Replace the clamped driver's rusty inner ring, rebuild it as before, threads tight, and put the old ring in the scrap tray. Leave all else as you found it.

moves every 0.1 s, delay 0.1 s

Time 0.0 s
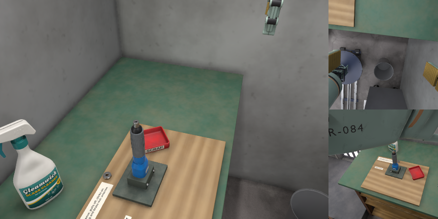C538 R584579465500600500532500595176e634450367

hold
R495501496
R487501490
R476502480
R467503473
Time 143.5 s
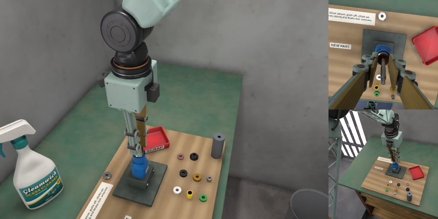C538 R480633382499600500532500595025e566473350

R500478500500509500500
R500461500500512500500
R500451500500512499500
R500442500500511499500
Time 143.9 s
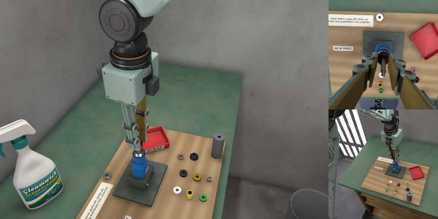C538 R480623382499600500544500590025e572469348

R500443500500511499500
R500452500500511500500
R500466502500512500500
R501484509499512499500
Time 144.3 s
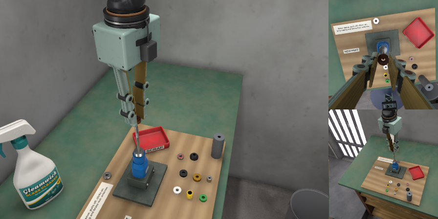C538 R480600382499600501560500580025e580463345

R502504519499511499500
R503521529499511499500
R504531535500512500500
R505536539501512500500
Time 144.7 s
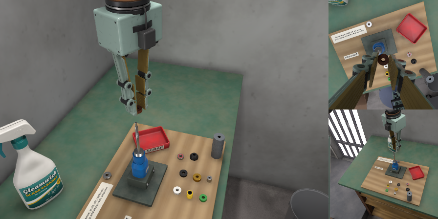C538 R481604391500600499572500570025e577466352

R506538538501511500500
R505541537501511501500
R505542536502511501500
R505543534502512501500
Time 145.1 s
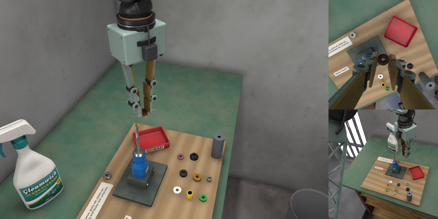C538 R484623408501600499583500555025e571474363

R504544531502512500500
R504547529502511500500
R503548527502511501500
R503549522502510501500
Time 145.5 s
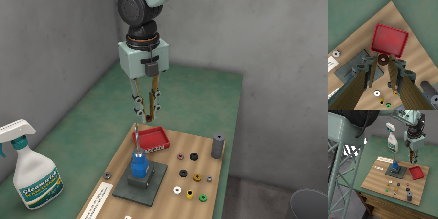C538 R486642421501600499592499540025e564484374

R502547516501508501500
R501538508
R500526503
R500512500
